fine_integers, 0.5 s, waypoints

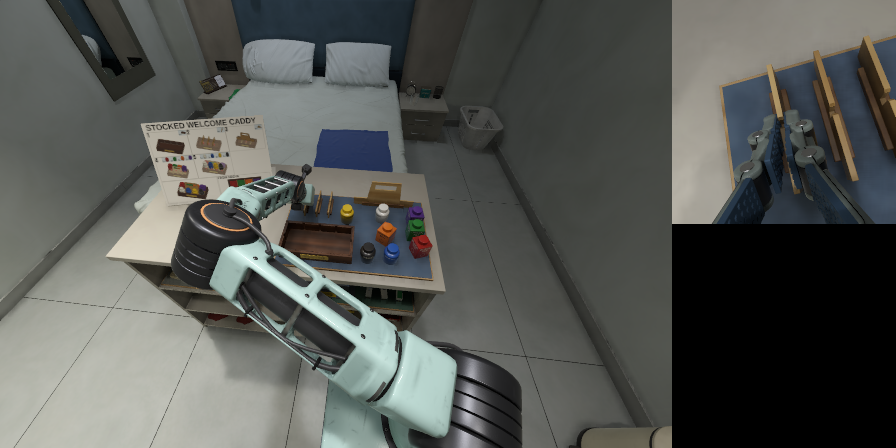R 644 335 823, 60 2 -80, 1 -100 -2, 4. Base. Camera -3 144 1480, 64 8 -76, 12 -99 0
64387,33515,82341,-29595,-26,-9879,434,0,0,0

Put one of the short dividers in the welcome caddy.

63394,33394,86341,-29664,-80,-9901,25,1,-8,3
